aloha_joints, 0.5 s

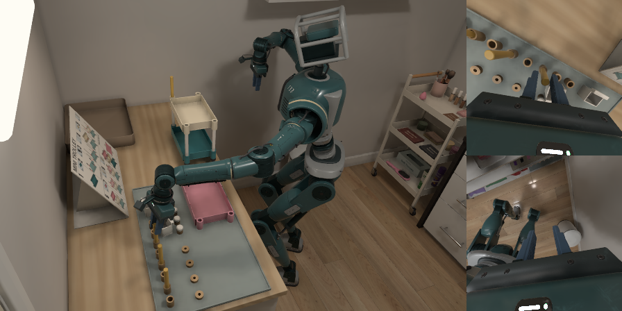R joints 107 58 -82 134 -69 99 49, 302 -197 223, 1 0 -100, 48 -88 0, 34. L joints 99 73 -108 51 -88 74 26, 453 691 105, 14 15 -98, 76 -66 1, 25. Torso joints 345. Base. Camera 66 1424 1049, 15 -77 -61, -97 -24 7
[1.734, 1.282, -1.876, 0.883, -1.528, 1.290, 0.462, 0.23, 1.867, 1.017, -1.438, 2.339, -1.198, 1.728, 0.858, 0.31, 0.345, 0.000, 0.000, 0.000]

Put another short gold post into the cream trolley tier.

[1.740, 1.282, -1.875, 0.884, -1.531, 1.297, 0.462, 0.00, 1.867, 1.017, -1.438, 2.338, -1.197, 1.728, 0.858, 0.31, 0.345, 0.000, 0.000, 0.000]
